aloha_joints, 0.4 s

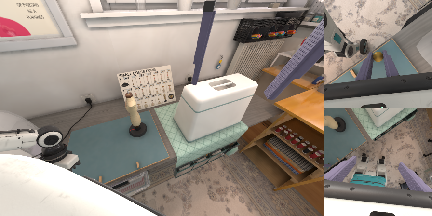R joints 140 15 -101 85 -42 98 -112, 370 -36 516, 0 0 -100, 0 -100 0, 128. L joints 73 106 -119 124 81 -71 -149, 91 438 66, -40 -10 -91, -24 97 0, 29. Torso joints 391. Base. Camera 146 29 633, 67 25 -70, 35 -94 0
[1.282, 1.852, -2.074, 2.161, 1.419, -1.247, -2.597, 0.23, 2.446, 0.267, -1.764, 1.477, -0.740, 1.716, -1.955, 1.00, 0.391, 0.000, 0.000, 0.000]

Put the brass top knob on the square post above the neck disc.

[1.386, 1.836, -1.827, 2.139, 1.702, -1.466, -2.323, 0.18, 2.447, 0.268, -1.764, 1.478, -0.740, 1.716, -1.955, 1.00, 0.391, 0.000, 0.000, 0.000]
